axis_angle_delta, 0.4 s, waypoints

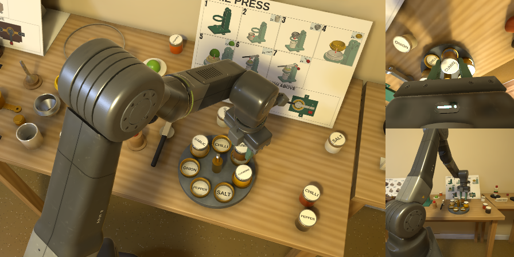R 528 241 83, -1 0 -100, 38 -92 0, 41. Base. Camera 296 -161 957, 12 48 -87, 97 -26 0

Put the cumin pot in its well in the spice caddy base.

position: 0.0 0.0 -2.4; rotation: 0.14 -0.63 -0.77 0.5; gripper: 5.6
base: 0.0 0.0 0.0
